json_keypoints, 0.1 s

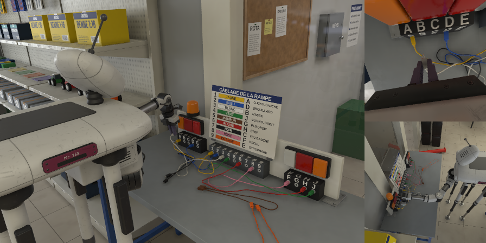R 806 378 125, 23 2 -97, 7 -100 0, 12. Base. Camera -255 -865 800, 63 69 -35, 72 -69 -6
{"arm": {"points": [778.5, 375.6, 242.0, 804.7, 393.9, 125.2, 807.1, 362.1, 125.1]}, "base": [0.0, 0.0, 0.000]}

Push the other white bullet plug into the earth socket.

{"arm": {"points": [793.3, 378.4, 207.4, 822.0, 388.7, 90.9, 821.6, 368.7, 90.7]}}
